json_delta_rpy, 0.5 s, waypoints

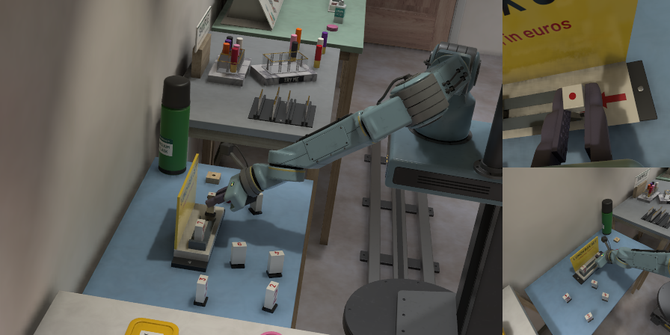R 570 397 78, 82 4 -57, 4 -100 -1, 14. Camera 281 2031 1053, 11 -88 -47, -98 -18 9

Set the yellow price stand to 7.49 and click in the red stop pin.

{"arm": {"position": {"x": 1.6, "y": 26.7, "z": -7.8}, "rotation": {"roll": 0.0, "pitch": -0.1, "yaw": 0.7}, "grip": 0.10}}
